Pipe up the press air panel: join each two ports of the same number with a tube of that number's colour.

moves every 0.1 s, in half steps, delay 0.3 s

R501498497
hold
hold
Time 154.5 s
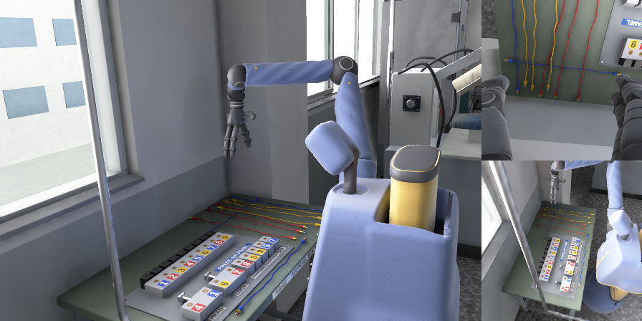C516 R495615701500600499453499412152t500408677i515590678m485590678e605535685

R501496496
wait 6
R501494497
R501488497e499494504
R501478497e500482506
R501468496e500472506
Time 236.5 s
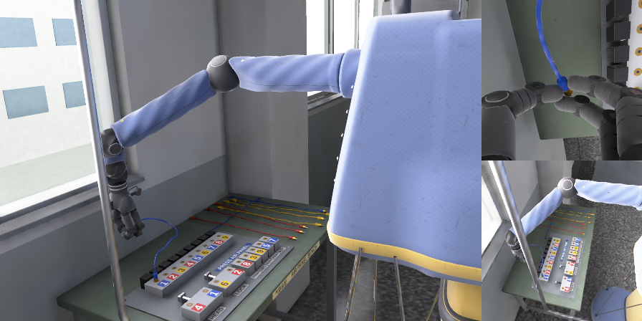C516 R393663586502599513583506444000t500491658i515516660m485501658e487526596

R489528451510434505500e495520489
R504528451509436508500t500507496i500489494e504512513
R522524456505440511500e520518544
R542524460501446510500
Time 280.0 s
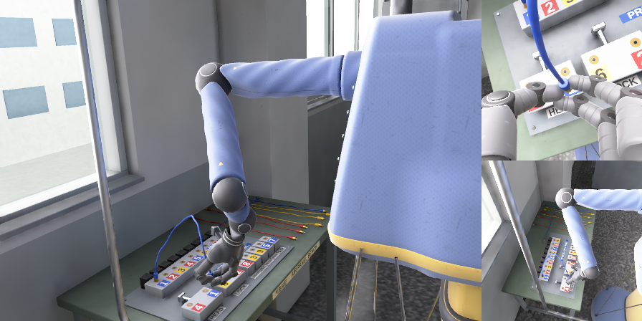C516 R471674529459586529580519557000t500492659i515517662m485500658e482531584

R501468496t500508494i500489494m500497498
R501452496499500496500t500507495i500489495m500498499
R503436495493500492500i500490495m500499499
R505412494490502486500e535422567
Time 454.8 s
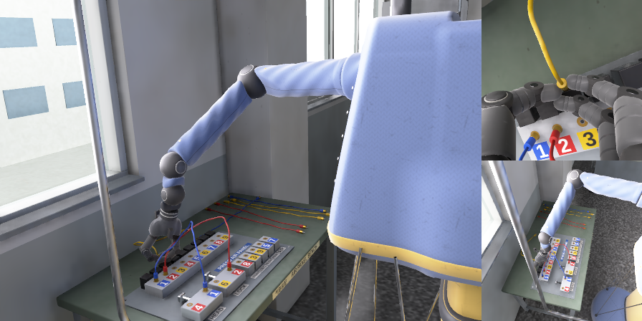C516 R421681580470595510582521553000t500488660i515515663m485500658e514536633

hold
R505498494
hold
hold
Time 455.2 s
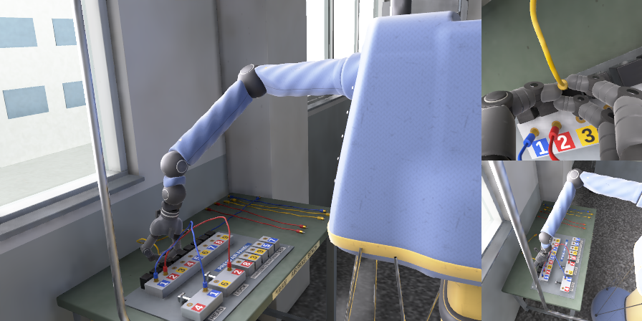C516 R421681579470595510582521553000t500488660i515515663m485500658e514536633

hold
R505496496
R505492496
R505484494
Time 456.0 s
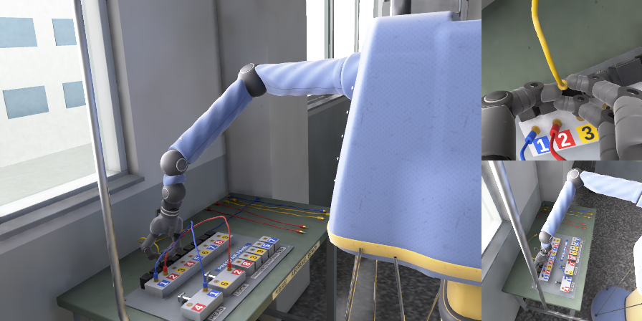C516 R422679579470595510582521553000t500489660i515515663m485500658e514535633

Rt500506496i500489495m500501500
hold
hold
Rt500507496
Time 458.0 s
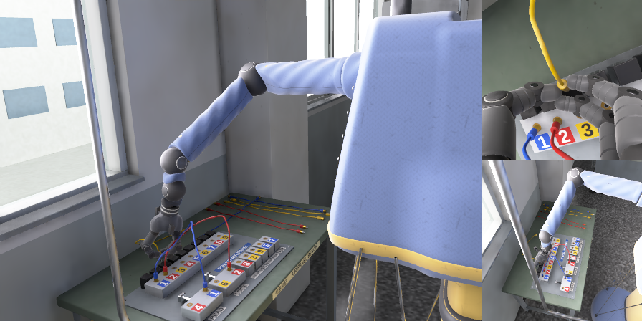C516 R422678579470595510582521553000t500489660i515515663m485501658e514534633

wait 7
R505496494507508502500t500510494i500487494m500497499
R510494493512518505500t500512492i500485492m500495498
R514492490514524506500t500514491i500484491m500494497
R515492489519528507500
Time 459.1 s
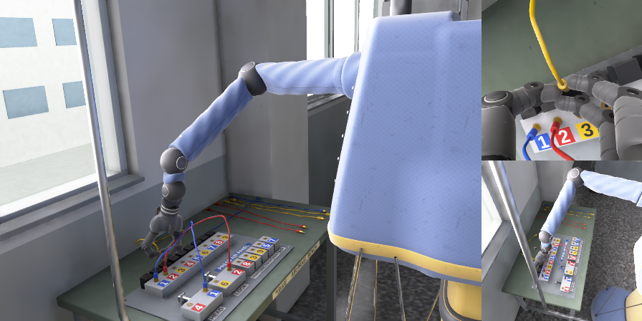C516 R422678579470595512583520551000t500489660i515515663m485501658e513534632

R515492489521530506500t500516489i500482490m500493495
R514492490520528504500t500517488i500480489m500492495
R512492492518522503500t500519486i500478487m500490493
R510494493513516502500t500521484i500476486m500489492
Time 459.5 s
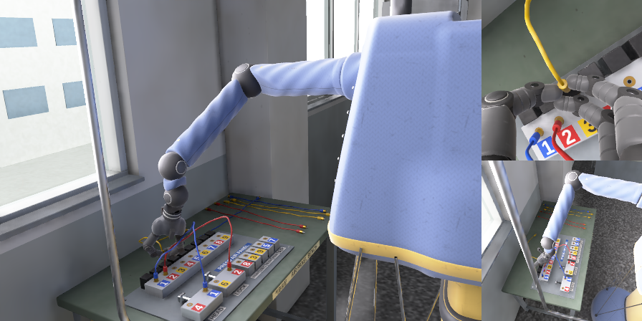C516 R425676578469590529591520536000t500490660i515515663m485500658e506535625

R506496494509510501500t500523482i500475484m500487490
Rm500487491
Rt500520485i500477487m500490493
Rt500516488i500479489m500492495
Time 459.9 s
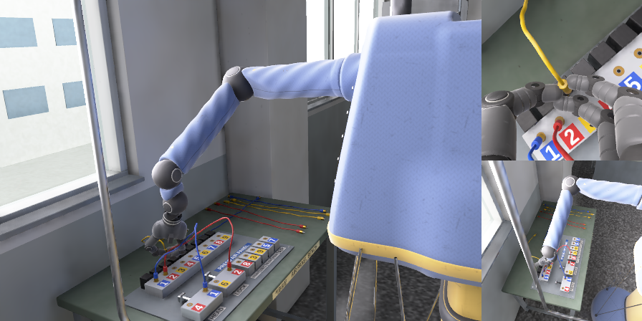C516 R427675577471587541595519526000t500490659i515515662m485499657e500537617

Rt500513491i500482491m500495496
Rt500511493i500484493m500497498
Ri500484492
hold
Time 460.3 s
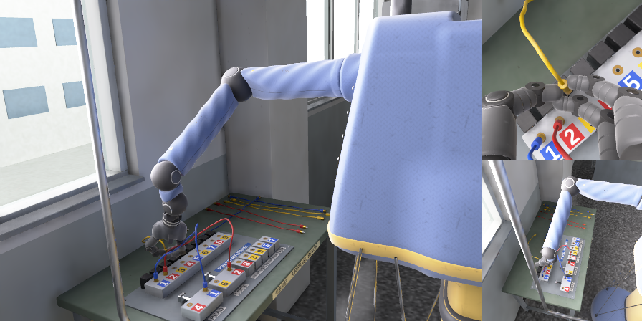C516 R427676577472586541595519526000t500490659i515515663m485499658e500537616

hold
hold
hold
hold
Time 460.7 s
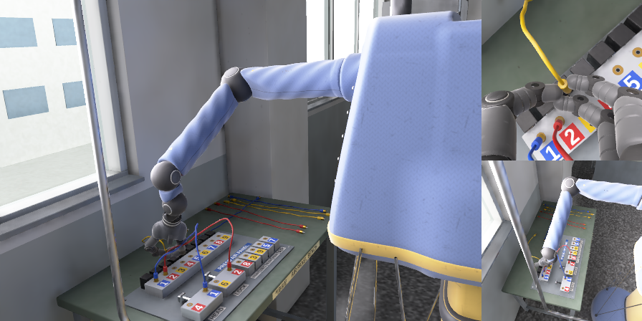C516 R427675577472586542595519526000t500490660i515515663m485500658e500537616

hold
hold
hold
hold
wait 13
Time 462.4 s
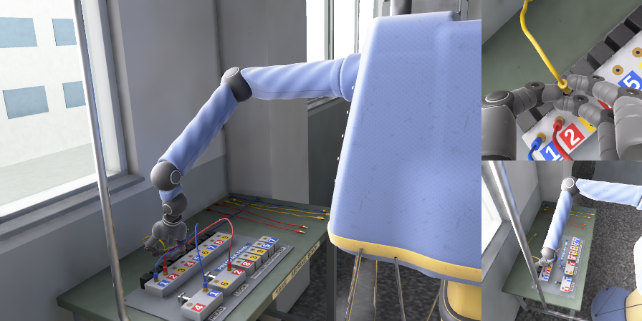C516 R427676577472586542595519526000t500490660i515515663m485500658e500537616

hold
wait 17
R517504486501500504500
R530510476503500510500
R527514479
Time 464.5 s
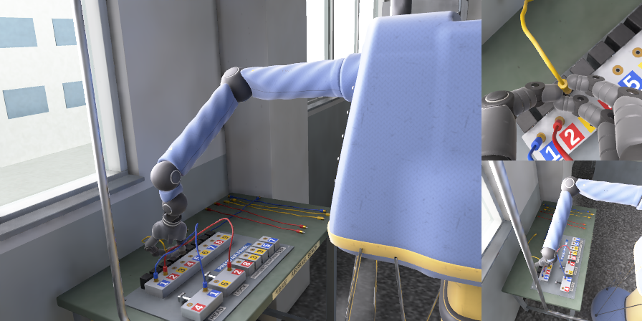C516 R427675577472586542595519526000t500490660i515515663m485500658e500537616

R516514485502500506500
R508512491
R505508494
R501504497
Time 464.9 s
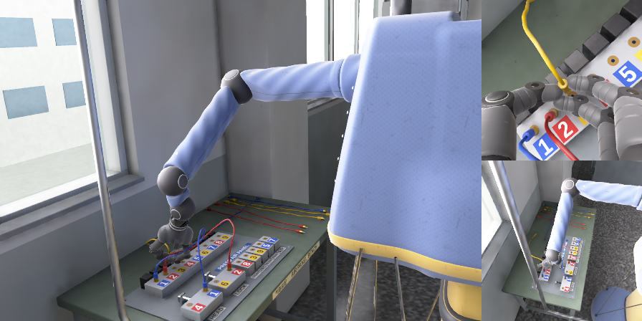C516 R432678574468585542594523526000t500490660i515515663m485500658e499540616

R501504497
R501504497
R501504497
R501504497t500512491i500483491m500496496e498504494
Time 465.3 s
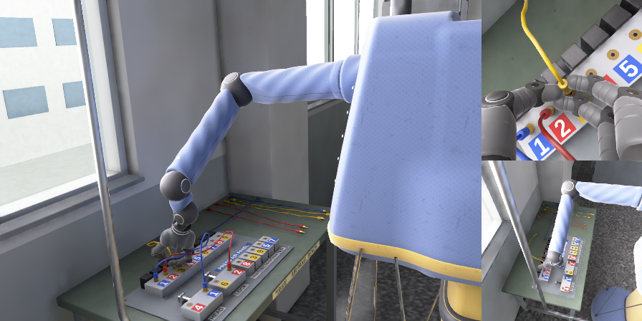C516 R432681573467584543594524526000t500490660i515515663m485500658e499542615

R501504496t500515489i500482490m500494495
R503506497t500517488i500480489m500492494
R506506498t500519487i500478488m500490494
R503504497t500521485i500476486m500489492
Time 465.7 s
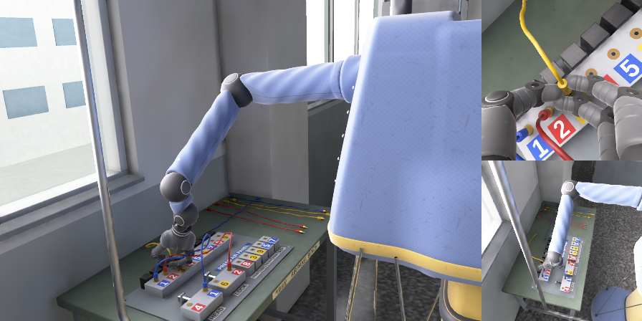C516 R432681573467584543594524526000t500490659i515515662m485500658e499542615

R501504496t500522483i500475485m500488491
R501504496
hold
hold
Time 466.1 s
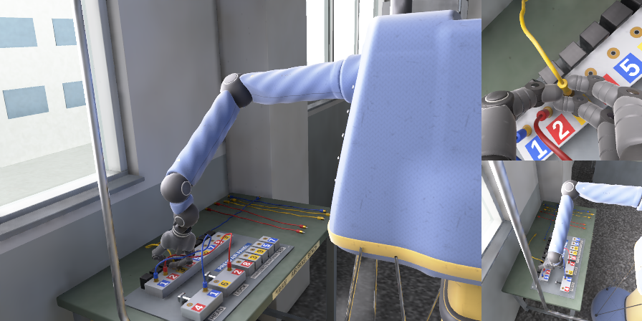C516 R432682573467584543594524526000t500490659i515515662m485499657e499542615

R505504494
R506504492
R507504489
R509504489
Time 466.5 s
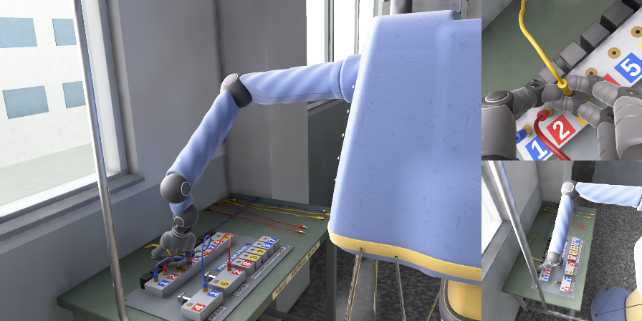C516 R432682573467584543594524526000t500490658i515515662m485498657e499542615

R510506486
R510506486
hold
hold
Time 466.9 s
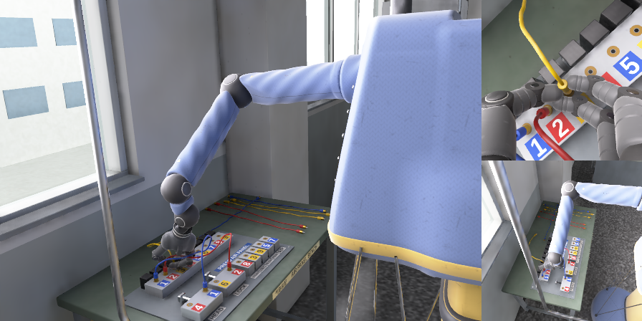C516 R433682573466584543593524526000t500490659i515515662m485498657e499542614

hold
R508504493
R507502496
R503502495
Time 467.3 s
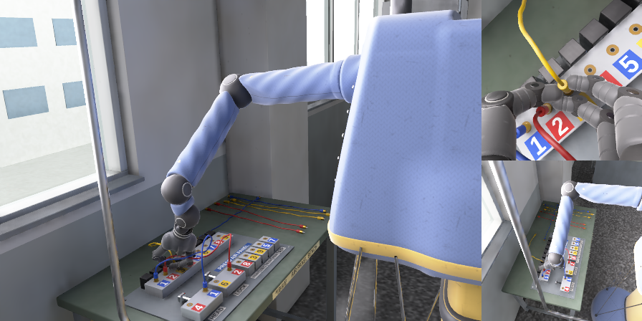C516 R433682572466584543593524526000t500490659i515515662m485498657e498543614

R502504493
R506504492
R508504493
R508506493
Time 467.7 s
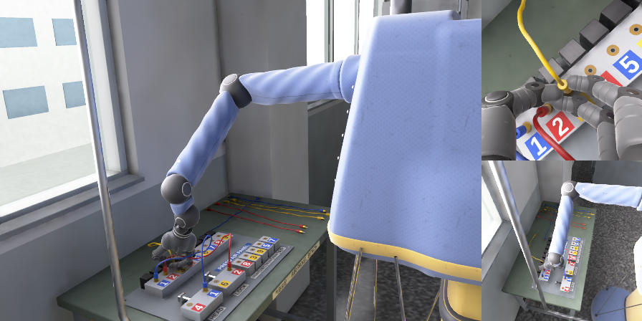C516 R433682572466584543593524526000t500490659i515515662m485498657e499542614

R508508491
hold
hold
R505502494
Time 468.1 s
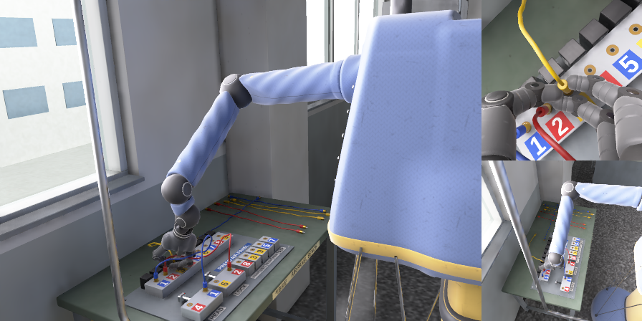C516 R433682572466584543593524526000t500490659i515515662m485498657e499543614

R503496495
R503494497
R503492497
hold
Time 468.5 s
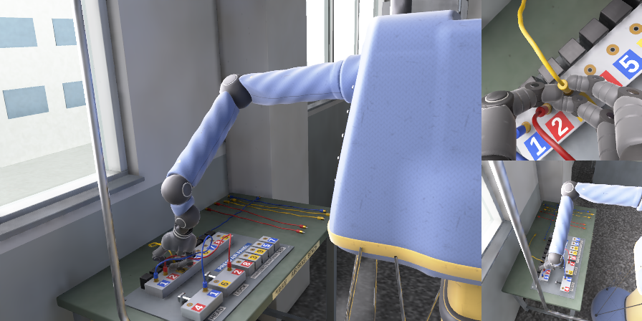C516 R433682572466584543593524526000t500490659i515515662m485498657e499543614

hold
hold
hold
hold
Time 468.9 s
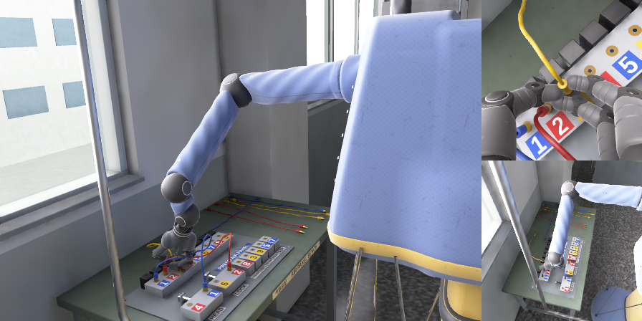C516 R433681572467584543593524526000t500490659i515515662m485498657e499542615

R499498498503500501500
R498496501505500503500
R498496501506500505500
R497498499t500520486i500477487m500491493
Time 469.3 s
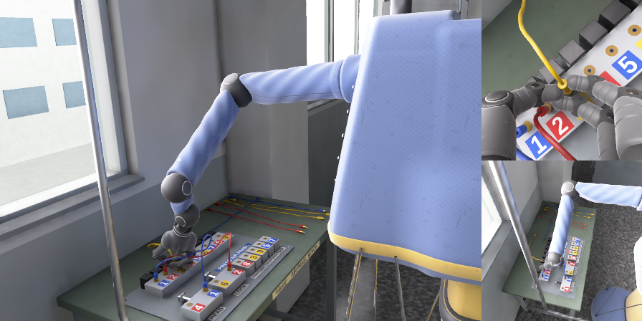C516 R433681572466584543593524526000t500490659i515515662m485498657e499542614

R499502498t500517488i500480489m500493495
R499502498t500513491i500482491m500496497
R499504498t500512492i500484492m500497497
Rt500514490i500482490m500495496
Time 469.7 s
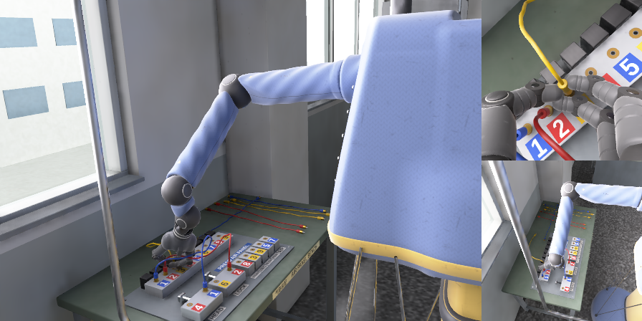C516 R433682573465582545593525527000t500490659i515515662m485498657e498543613

R501504497t500517489i500480489m500493495
R504506499t500518487i500478488m500491494
R503506497t500520485i500476486m500490492
R503506495t500522483i500475485m500488491
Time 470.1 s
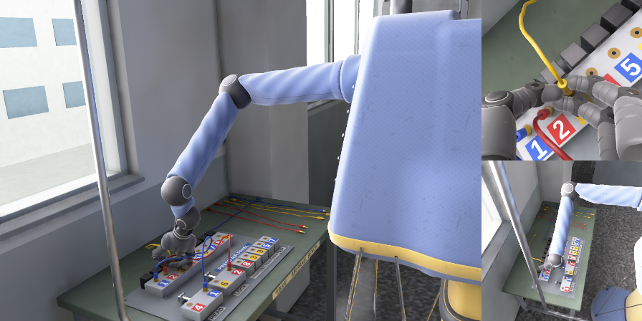C516 R432682573465582545593525527000t500490659i515515662m485499657e498543613

R503506495
hold
Ri500475486
hold
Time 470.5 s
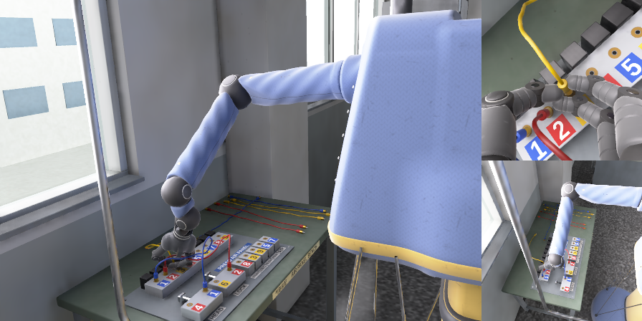C516 R432682573465582545593525527000t500490658i515515662m485498657e498543613

hold
R504502499
R502500499
R499500498
R497500499
R499500498503500501500
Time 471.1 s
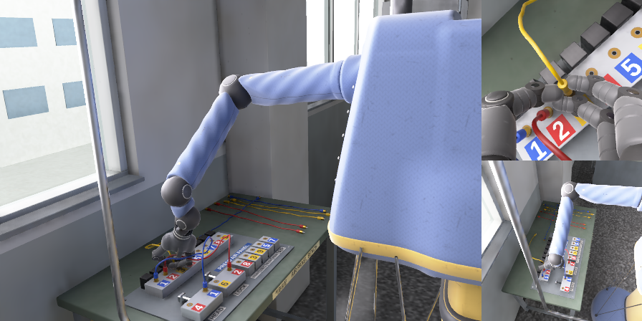C516 R432682573465582545593525527000t500491658i515515662m485498657e498543613

R501502497
hold
hold
R505502494
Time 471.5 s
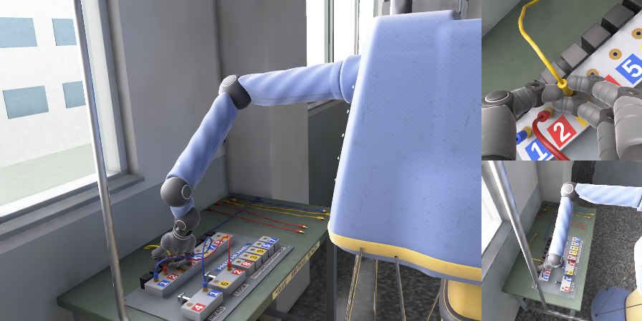C516 R432682573464582546593525527000t500491658i515515662m485498657e498543613

R506502492
R507504489
R509504489
R509504489
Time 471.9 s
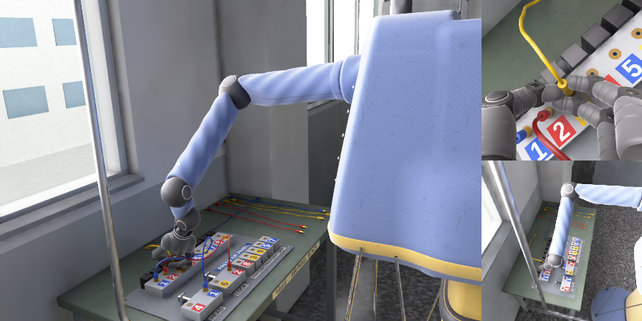C516 R432682573464581546593525527000t500491658i515515662m485498657e497543612

R509506489
R509506489
hold
hold
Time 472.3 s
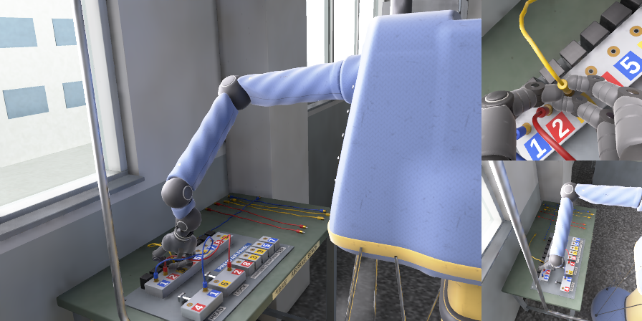C516 R433682572464581546593526527000t500490658i515515662m485498657e497544612

R505502494t500522484m500490492
R503500495497500499500t500515488i500481489m500496495
R503498495t500502496i500493495m500509500
R505496494495500497500t500492500i500501498m500519503
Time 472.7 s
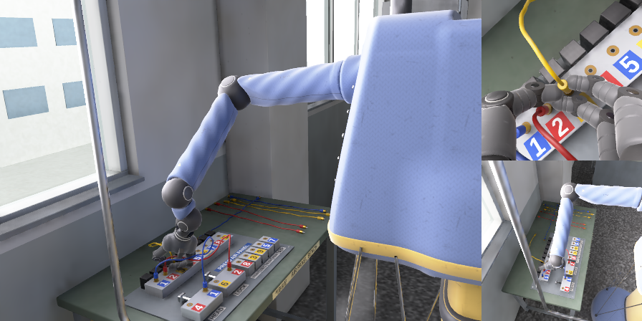C516 R433682572464581546593525528000t500490659i515515662m485498657e497544612

R505494494487502492500t500491501i500503499m500519504
R503488497481502485500t500491501i500503499m500517503
R502484499478500482500m500511502e530480541
R500482500473500481500t500499500m500507501
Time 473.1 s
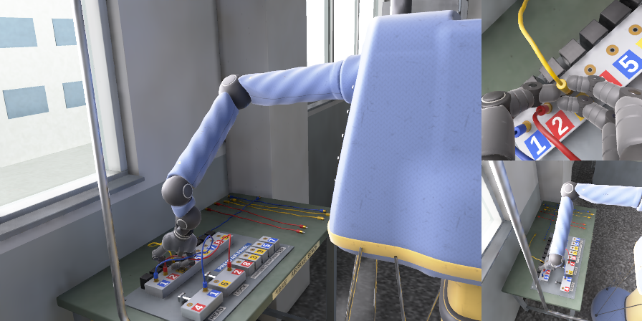C516 R434682572467585542594524526008t500484658i515516660m485513659e499543615

R500482500473500479500
R500484500473500481500t500502500m500501500
R500484500476500482500m500499500
R501486497479500486500m500497500
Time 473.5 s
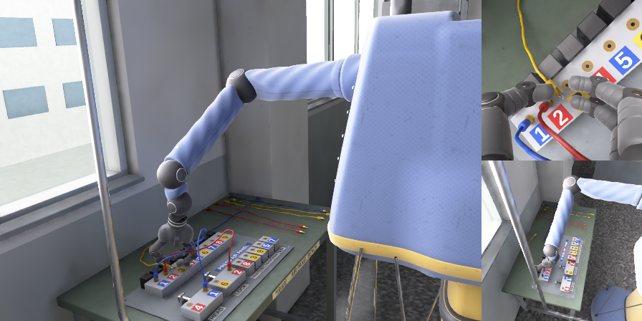C516 R434679572481595526597514522018t500480659i515518660m485523661e506539624

R501490497487500492500m500496500
Rm500496499
Rm500497499
Rm500497499
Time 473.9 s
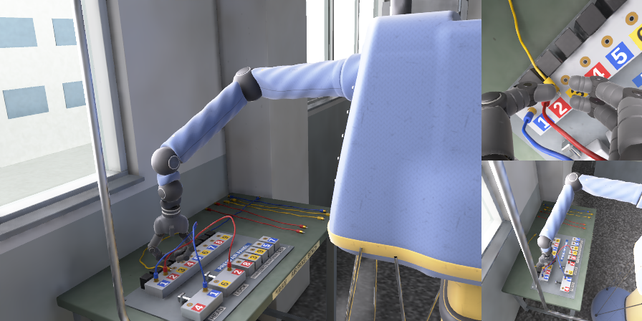C516 R434677572491599511598507520016t500481659i515518660m485521661e510538629

hold
hold
R502500499
hold
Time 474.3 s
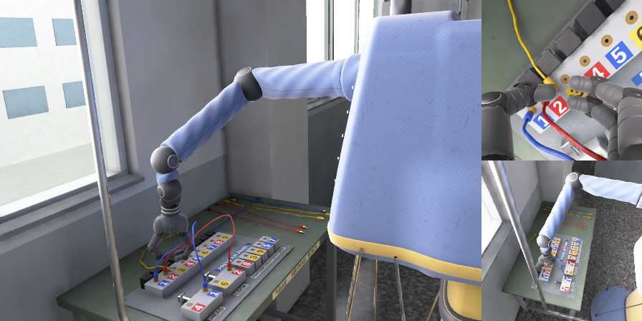C516 R434677572491599511598506520014t500481659i515518660m485517660e510538629

hold
hold
hold
R495496497492494496500t500497500i500502501m500503500
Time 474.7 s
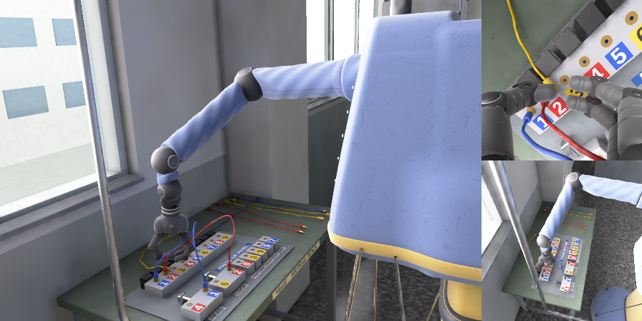C516 R434677572491599511598506520014t500481659i515518660m485517660e510539629

R487494500482490491500m500504500
R482492502477486486500i500502500m500504500
R481494500474484485500
R485496498474484485500i500501500
